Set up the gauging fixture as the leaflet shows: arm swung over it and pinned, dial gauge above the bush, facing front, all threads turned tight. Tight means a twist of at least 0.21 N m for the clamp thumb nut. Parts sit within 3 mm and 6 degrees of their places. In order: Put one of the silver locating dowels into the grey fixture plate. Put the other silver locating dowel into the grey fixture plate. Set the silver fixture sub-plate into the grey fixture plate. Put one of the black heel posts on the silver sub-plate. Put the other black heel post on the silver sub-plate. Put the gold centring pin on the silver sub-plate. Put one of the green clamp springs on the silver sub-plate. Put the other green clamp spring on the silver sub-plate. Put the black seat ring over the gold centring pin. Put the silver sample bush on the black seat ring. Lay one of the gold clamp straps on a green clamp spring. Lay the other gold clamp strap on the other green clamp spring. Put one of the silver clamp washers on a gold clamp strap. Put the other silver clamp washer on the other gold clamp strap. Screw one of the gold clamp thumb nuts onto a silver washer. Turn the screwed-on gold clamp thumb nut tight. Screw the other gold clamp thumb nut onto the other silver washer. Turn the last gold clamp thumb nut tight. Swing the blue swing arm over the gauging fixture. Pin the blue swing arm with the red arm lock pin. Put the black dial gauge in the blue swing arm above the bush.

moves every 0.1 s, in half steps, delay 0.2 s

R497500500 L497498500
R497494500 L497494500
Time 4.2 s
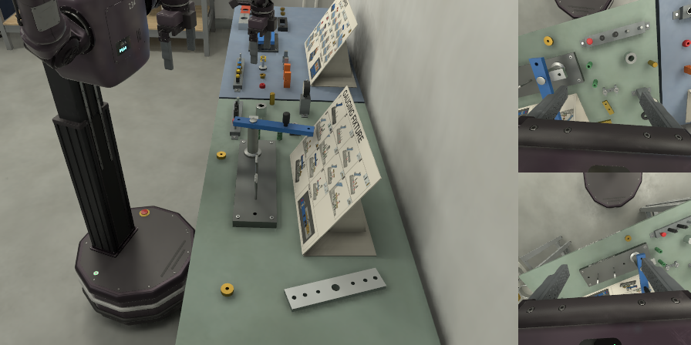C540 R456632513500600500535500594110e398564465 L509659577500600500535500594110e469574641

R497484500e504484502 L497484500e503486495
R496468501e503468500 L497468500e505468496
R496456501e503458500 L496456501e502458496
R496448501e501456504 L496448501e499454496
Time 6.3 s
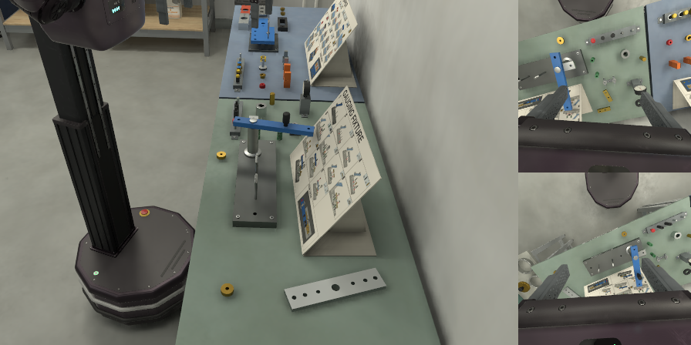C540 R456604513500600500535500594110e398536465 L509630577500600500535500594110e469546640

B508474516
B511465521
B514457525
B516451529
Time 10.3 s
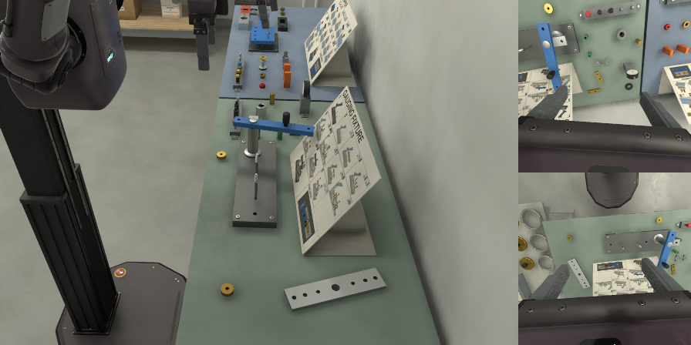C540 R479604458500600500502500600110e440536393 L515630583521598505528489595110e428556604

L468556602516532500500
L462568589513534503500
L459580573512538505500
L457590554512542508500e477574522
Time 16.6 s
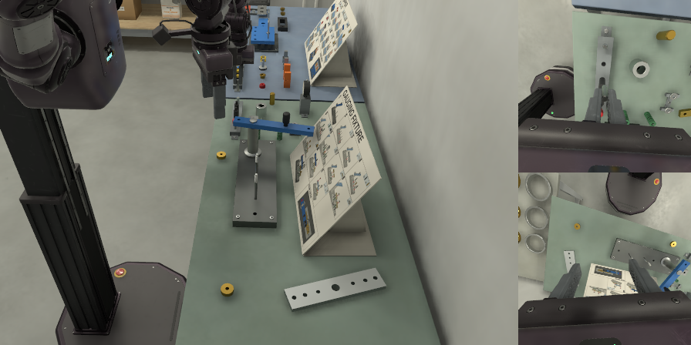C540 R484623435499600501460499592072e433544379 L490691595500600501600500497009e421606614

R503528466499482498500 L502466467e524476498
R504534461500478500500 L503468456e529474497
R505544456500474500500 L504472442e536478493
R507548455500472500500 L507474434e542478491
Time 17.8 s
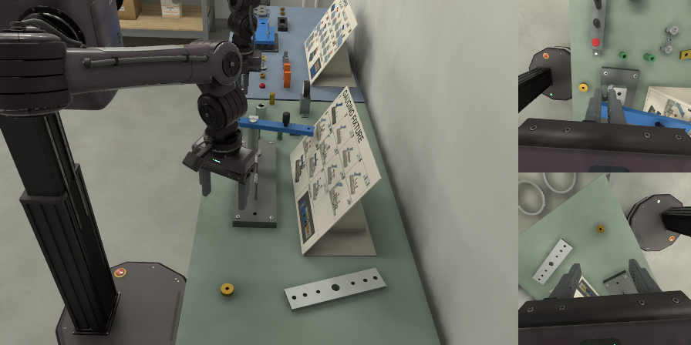C540 R490665408499600501407499537072e436573363 L496679547500600500600500498009e455590600

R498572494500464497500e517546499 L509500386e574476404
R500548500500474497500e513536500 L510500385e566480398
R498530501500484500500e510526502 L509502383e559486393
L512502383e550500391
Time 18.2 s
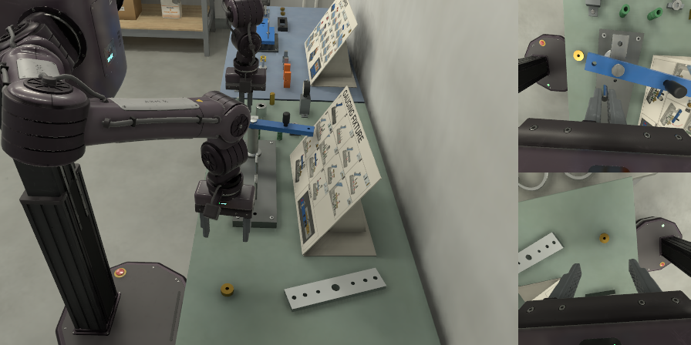C540 R490683405500600500400500507072e438584362 L499680521500600500600500498009e472582580

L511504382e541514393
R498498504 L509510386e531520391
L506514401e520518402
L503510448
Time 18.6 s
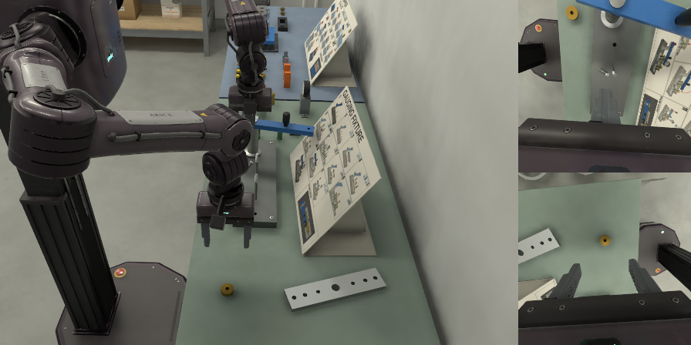C540 R490686405499600500400499503072e439585362 L502681494500600500600500498000e481584556

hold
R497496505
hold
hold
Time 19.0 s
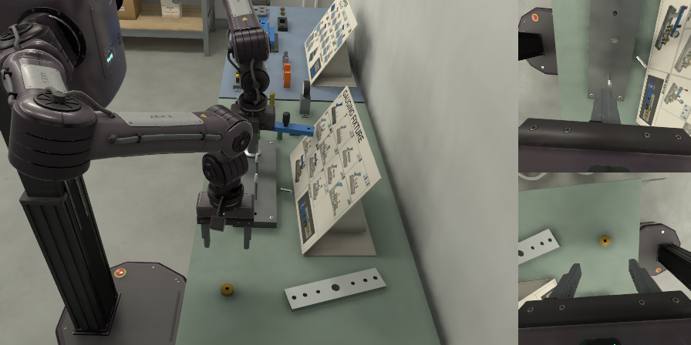C540 R490686405499600500400499503072e439585362 L503683484500600500600500498000e482585549

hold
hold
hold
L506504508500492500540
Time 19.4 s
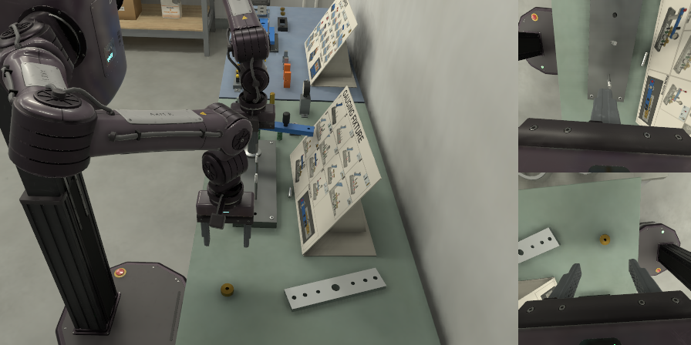C540 R490686405500600500400500503072e439585362 L503683484500600500600500498000e482585549

L517508512500480500540
L530516511500466500540
L541522512500452500540
L550532516500444500540
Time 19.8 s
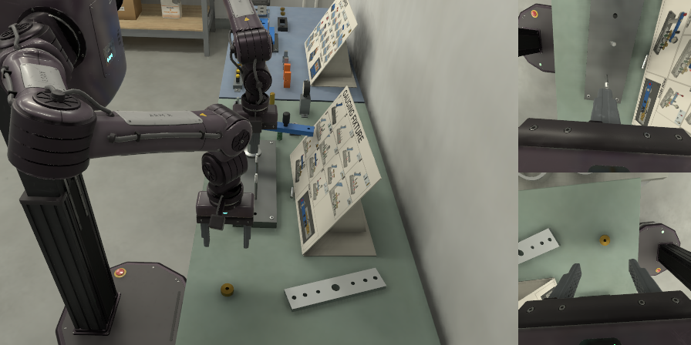C540 R490686405500600500400500503072e439585362 L506684485500600500600500508000e482587549

L557540518499440498536
L559550518499438498500
L557554518500438500500
L548560517500438500500
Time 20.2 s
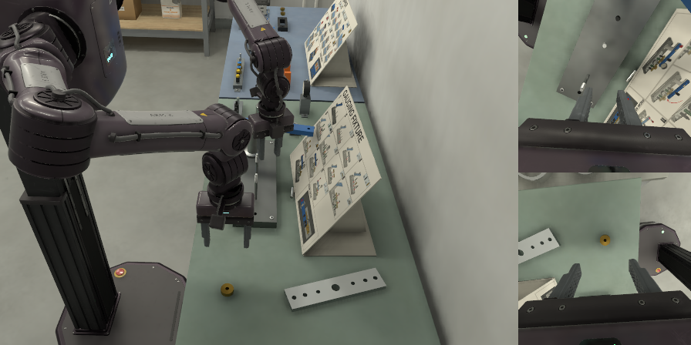C540 R490686405499600500400499503072e439585362 L518692489500600500587500549050e483596547

L540564514500440497500
R497498503 L530564511500440497500
L522560508500440500500
L512550505500442500500
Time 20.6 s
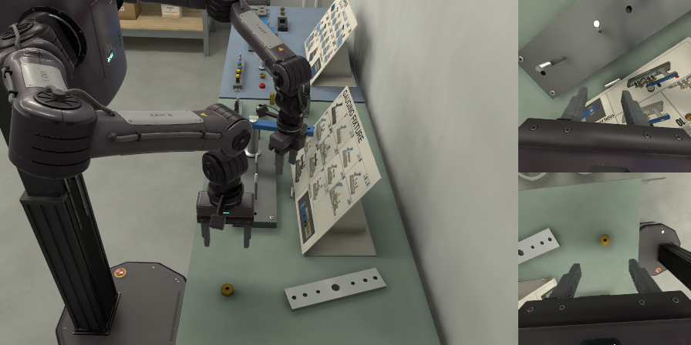C540 R490686405500600500400499503072e439585362 L529706492500600500555500584051e481608539

L503540503500446497500
L498530504500460497500
L498518504499476498500
L497508503500488500500
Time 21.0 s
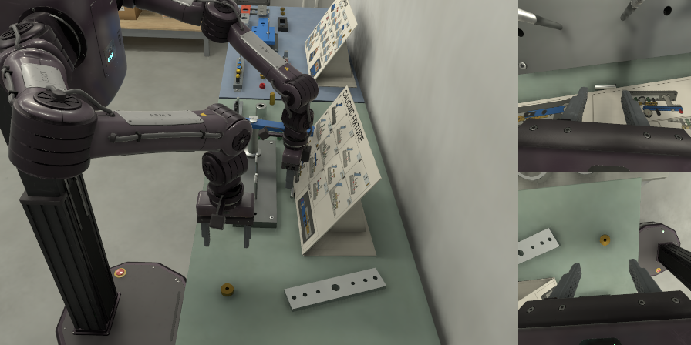C540 R490686405500600500400500503072e439585362 L532717492500600500515500599051e479616533

hold
hold
hold
hold
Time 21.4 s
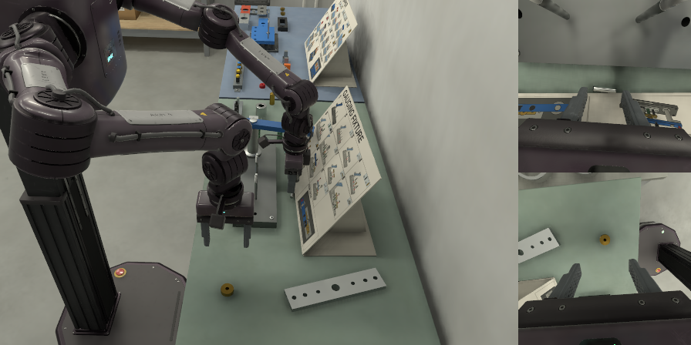C540 R490686405500600500400500503072e439585362 L532719492499600501507500600051e478617532

hold
L497496505
L494496508e502494499
L494498508
hold
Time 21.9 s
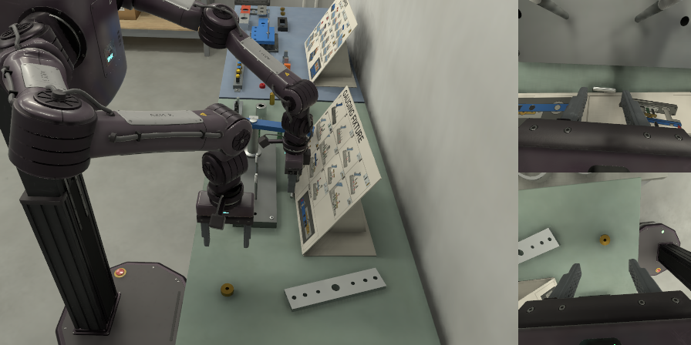C540 R490686405499600500400499503072e439585362 L532719493500600501507499600051e479616533

hold
L496508501
L496518501499498498500
L496522501
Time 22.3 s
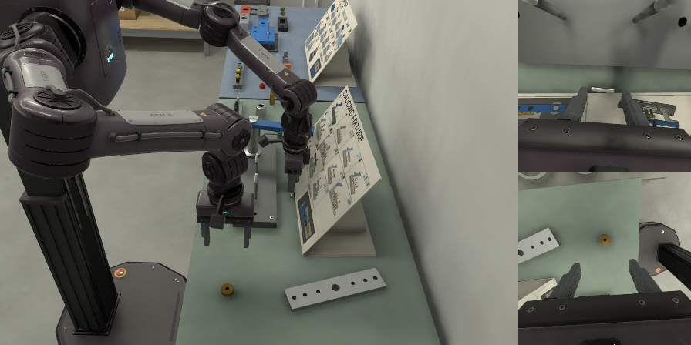C540 R490686405499600500400499503072e439585362 L532720493500600501507499600051e478617532

L497520503
L496510501
hold
hold
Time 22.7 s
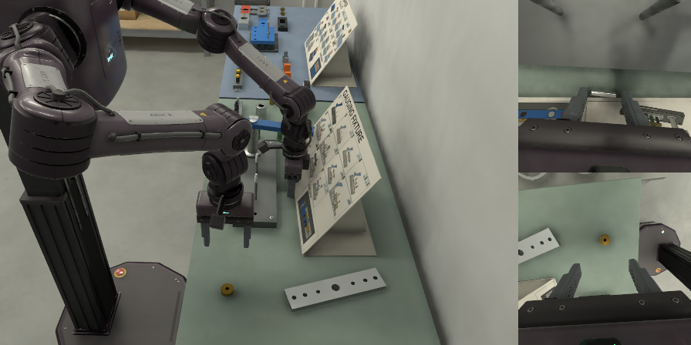C540 R490686405499600500400499503072e439585362 L532725493500600500506500600051e477619529

L495498504
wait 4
L494498502
hold
L494498502
hold
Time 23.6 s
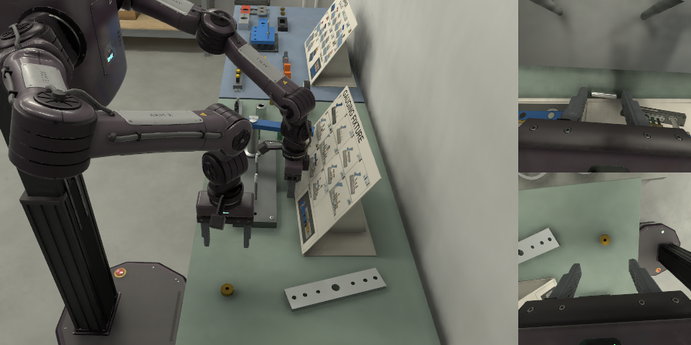C540 R490686405499600500400499503072e439585362 L532725492500600500507500600051e477620529

hold
L495496504500498500500
L495500504
L494504502
L494508502
L495508504
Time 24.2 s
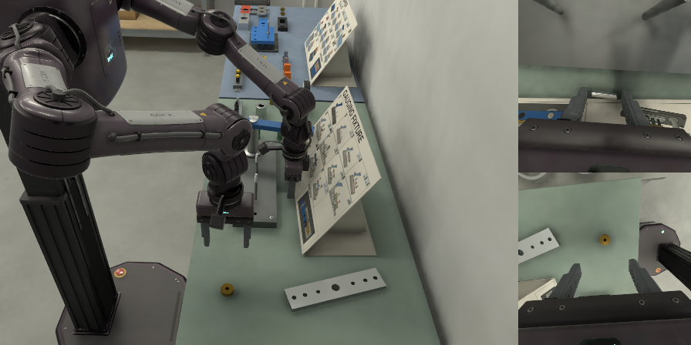C540 R490686405499600500400499503072e439585362 L532726492500600500506500600051e476620528

L495508504
L494506502
hold
hold
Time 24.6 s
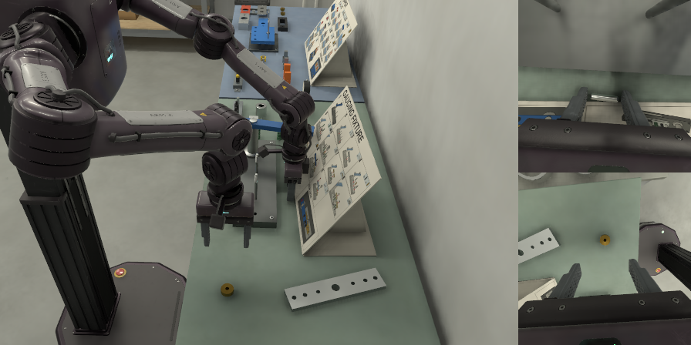C540 R490686405499600500400499503072e439585362 L532728492500600500506500600051e475622525

L494496505500500500460
L494496505500500500460
L494496505500500500460
hold
L494496502499500498460
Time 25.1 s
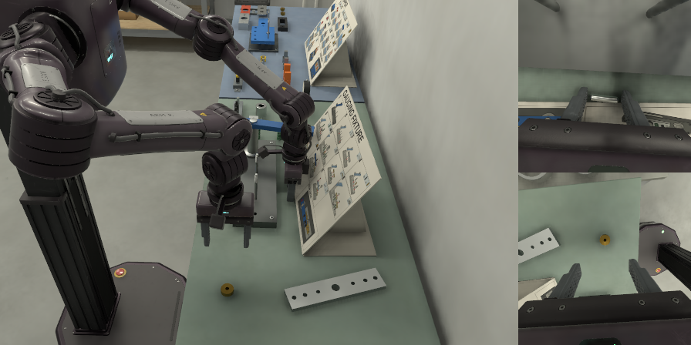C540 R490686405499600500400499503072e439585362 L532728492500600500506500600051e475622524

L494496502499500498490
L494496505500500500490
L494496505500500500490
hold
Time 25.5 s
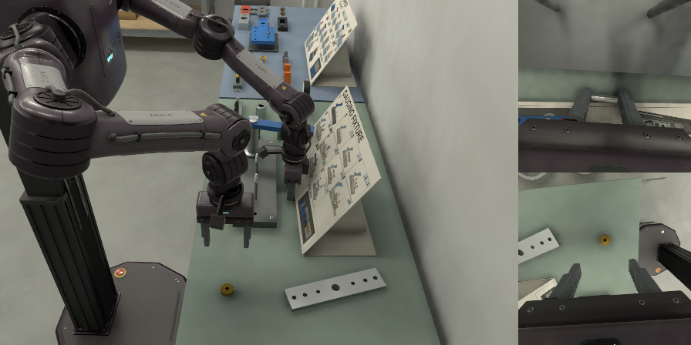C540 R490686405499600500400499503072e439585362 L532728492500600500506500600041e475622525

hold
hold
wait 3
L493482504
L490464498500502500500
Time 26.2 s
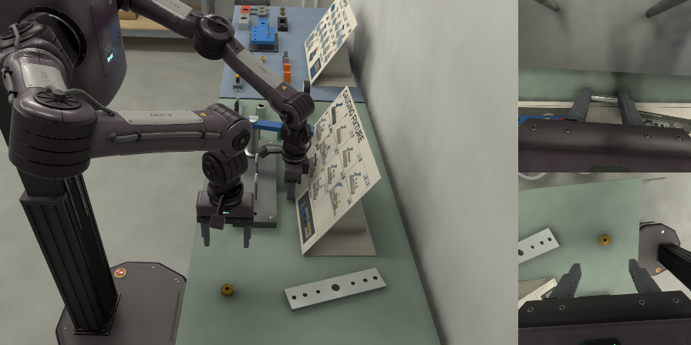C540 R490686405499600500400499503072e439585362 L532728493500600500506500600041e475622526

L480450483500504500500
L465448459500508500500
L451462432500512500500
L438480413501514502500e492492452
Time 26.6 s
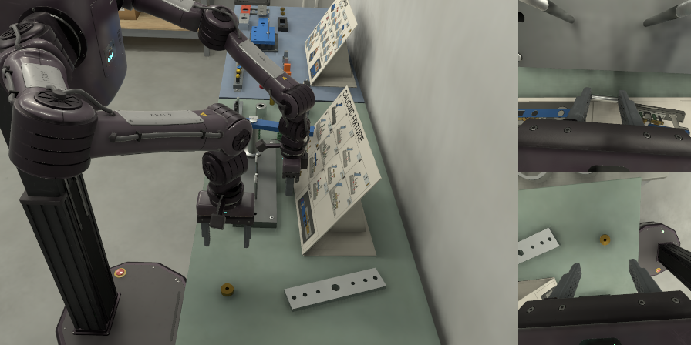C540 R490686406499600500400499503072e439585362 L529719487501600500509500600041e478617532

L424492412501514502500e490498451
L413498421500516500500e492504468
L400500446498516501500e496508493
L391500469498516501500e499510511
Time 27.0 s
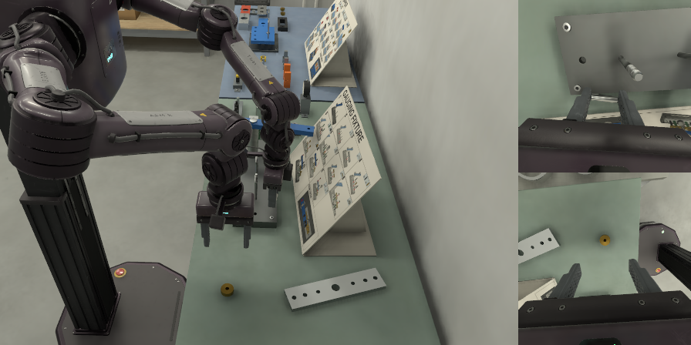C540 R490686405499600500400499503072e439585362 L513716468500600501520499598041e477616525

L386504488500516500500e498514520
L388510500500514500500e497518521
L404520504498514501500e495520512
L427532503500514500500
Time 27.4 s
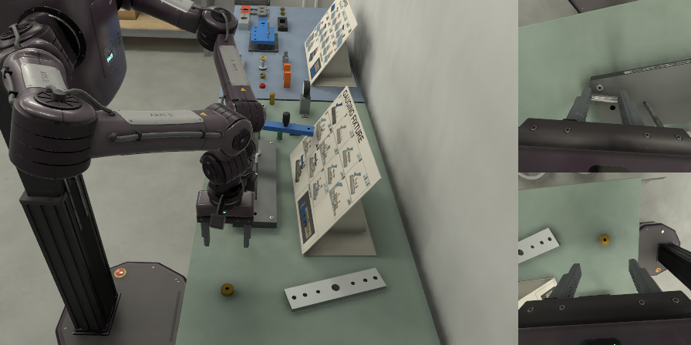C540 R490686406500600500400500503072e439585362 L489718464500600500532500595041e477619530

L459534503500510500500
L481530503500506500500
L495516504500504500500
L497504503
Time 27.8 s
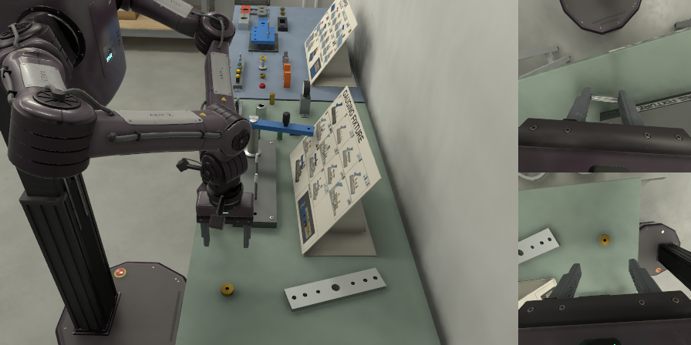C540 R490686405499600500400499503072e439585362 L479725464500600500539500592041e476623530

hold
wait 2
L498498501
L501498502
L503498500
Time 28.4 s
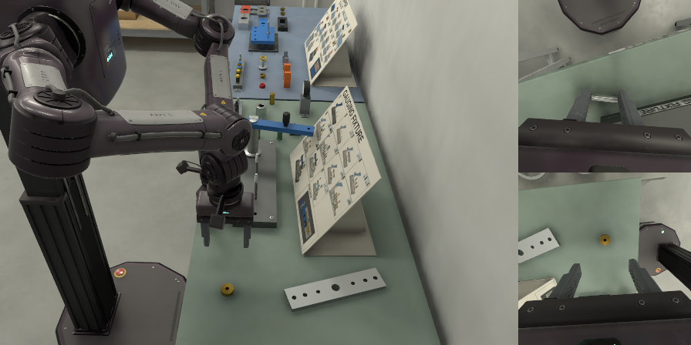C540 R490686405499600500400499503072e439585362 L479726464500600500540500592041e475623530

hold
hold
hold
L497502503
L497506503
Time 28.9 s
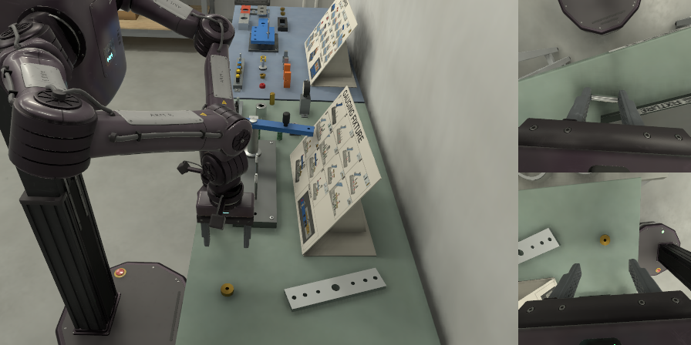C540 R490686405499600500400499503072e439585362 L479725464500600500540500592041e475623530

L498508501
L500508503
L497508503
hold
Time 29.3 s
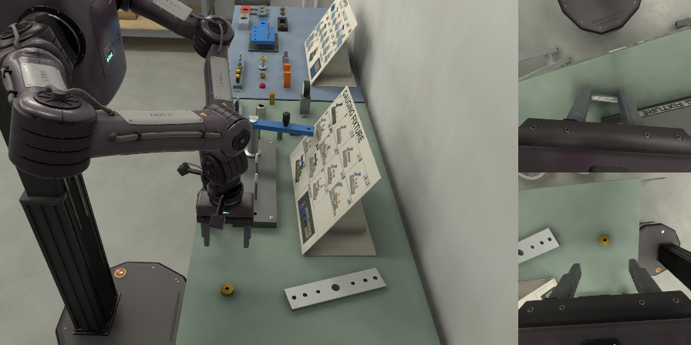C540 R490686405499600500400499503072e439585362 L479727464500600500540500592041e475624529

hold
hold
L500500503500500500512
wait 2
L498500501
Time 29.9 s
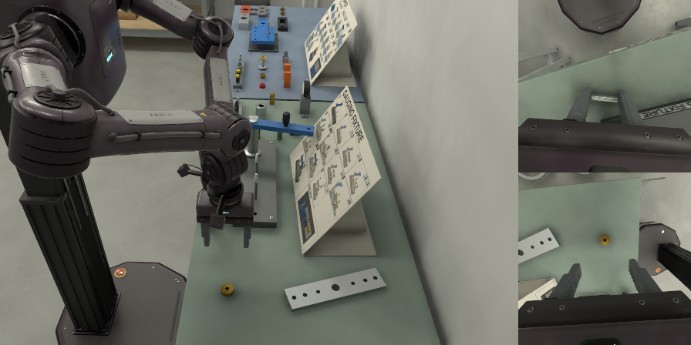C540 R490686405500600500400500503072e439585362 L479728464500600500540500592041e475625529

L498496501
L497480503
L497458503500500500471
L498428507500502500500
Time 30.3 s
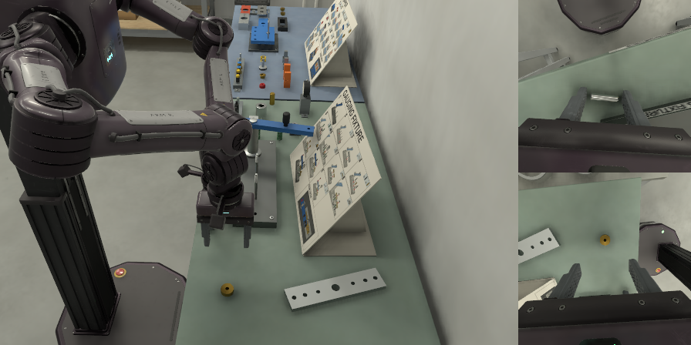C540 R490686405499600500400499503072e439585362 L479728464500600500540500592053e475624530

R497498505500500500460 L499406514500504500500e523452525
R495506519506502498460 L501394526500508500500e527432532
R494516536510506494460e493524495 L502392543500512500500e527410542
R487528560519510492500 L503402566500516500500e522402557
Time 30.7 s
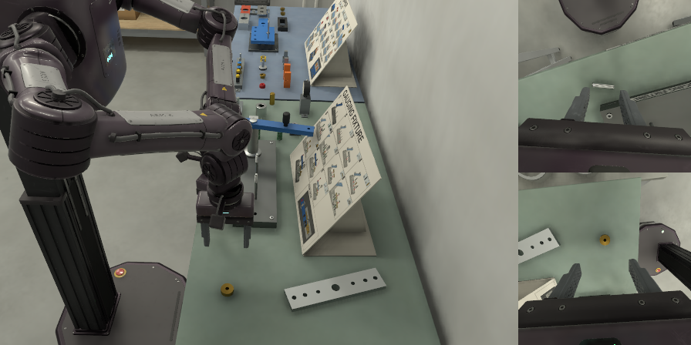C540 R490686406500600501400500503072e439585362 L479711465500600500542500591030e480614535

R483540582528514490500 L503418588501520502500e512400573
R483546598534516487462 L506440604501524502500e502416590
R481550605537518488500 L505460615501526502500e486442602
R480550608537518488500 L506480623501526502500e474466610
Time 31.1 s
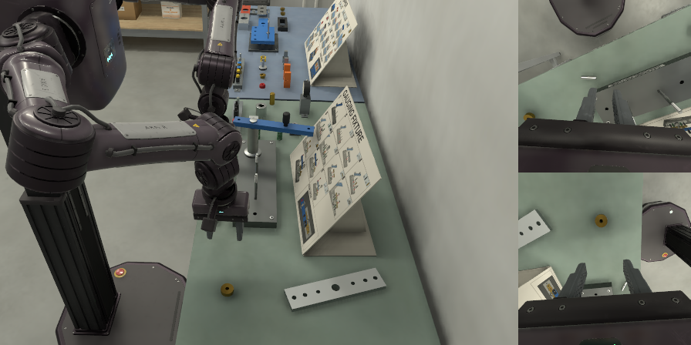C540 R487694420507598517401505512041e437592361 L481691480501600500554500584024e482593552

R480550608536518491500 L507494624501526502500e465478608
R481550605538516492500 L507502621501526502500
R483550598539516491500 L509502620500526500500
R484546584538516492500 L507504621500524500500
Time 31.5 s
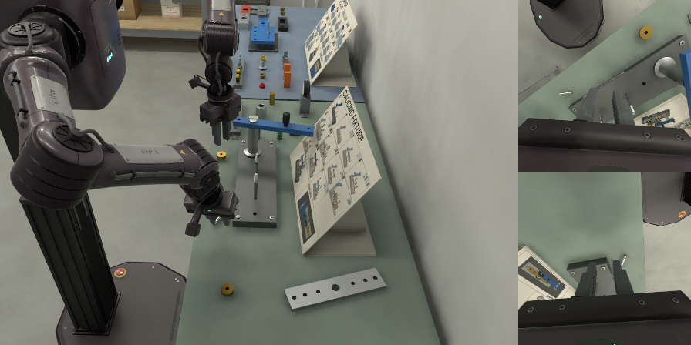C540 R483705444517589541404506527024e440601362 L482687507500600500569500572024e474587576

R487538568536514493500 L506504623500524500500
R490530547527510495500 L506504623500526500500
R493522526517506496500 L507502621502526499500
R497512513510502497500 L507502621503526500500
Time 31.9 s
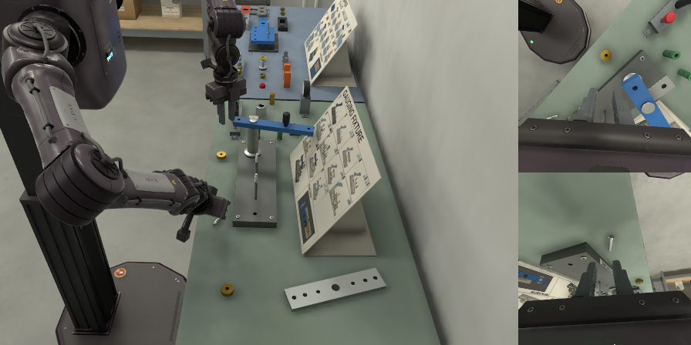C540 R480715460526575561408501538024e442612366 L484688534500600499582501557024e457587598

L508504619503526500500
L508504619500526500500
L509504620500526500500
L508504619502526499500
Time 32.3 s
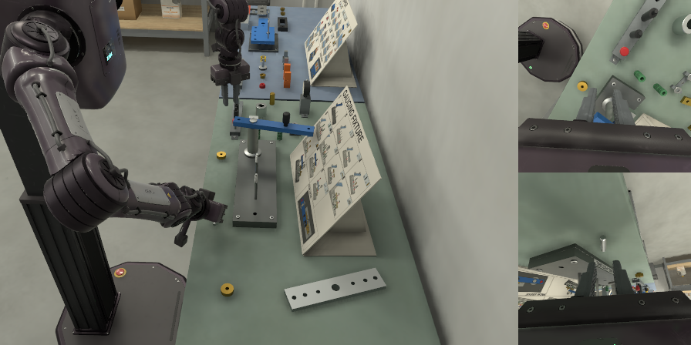C540 R480717463528571565408500540024e442615367 L486689560500600500592500540024e438589610

L506508620502526499500
L508516619500526500500
L507526614500526500500
L506544604502524499500
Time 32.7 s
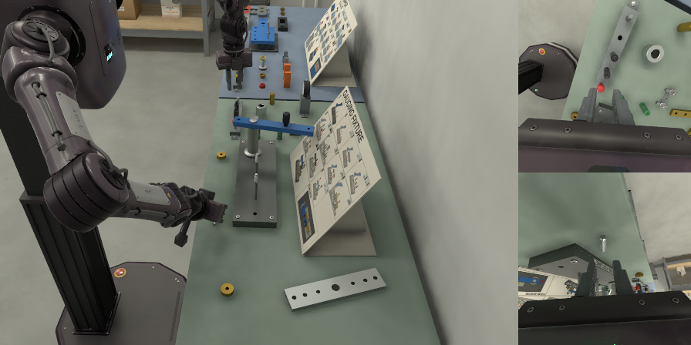C540 R480717463528571565408500540024e442615367 L488691587500600499598500522024e425592615

L506558591502522499500
L504568567503520500500
L504570539502516499500e534520487
L500556516502510499500
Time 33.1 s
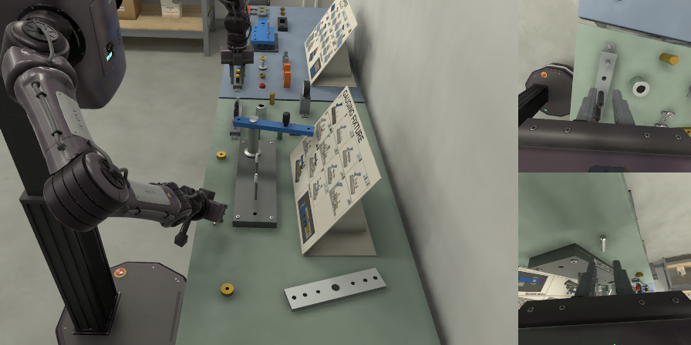C540 R480717463528571565408500540024e442615367 L489702610499600499600501504024e428594614

L497536503
L499516498500502497500
hold
L497498497
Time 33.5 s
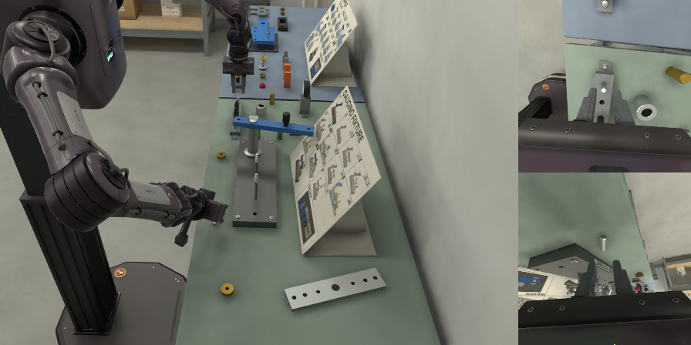C540 R480717463528571565408500540024e442615367 L490713613499600500600501498024e431597613

hold
hold
hold
L499496496
R497498497 L498496494
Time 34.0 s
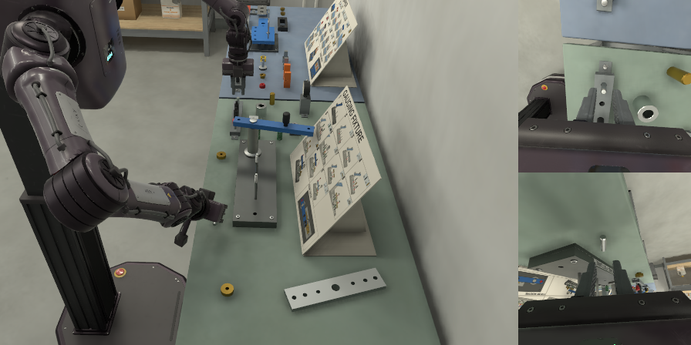C540 R480717463528571565408500540024e442615367 L490714613500600500600500498024e431597613

hold
hold
hold
R496516495500504500500
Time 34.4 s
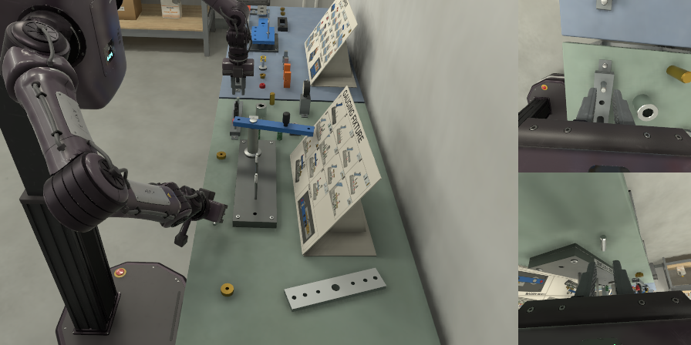C540 R480717463528571565408500540024e442615367 L490713613500600500600500498024e431597613

R495532494500506500500e512518514
R493538495500506500500
R495534494500506500476
R496524495
